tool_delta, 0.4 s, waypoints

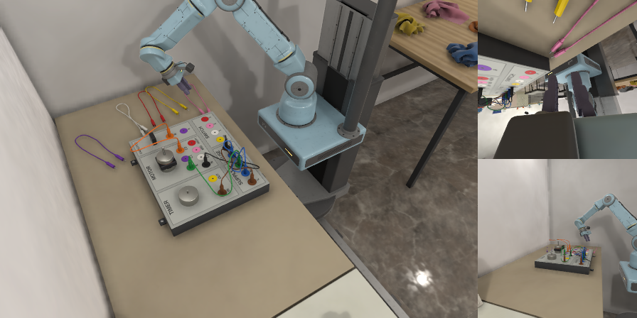R -212 808 1081, 52 85 -6, 12 -1 99, 20. Base. Camera 918, -1 74 67, 100 2 0

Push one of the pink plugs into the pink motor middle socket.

R493512532529479537500 B500500500
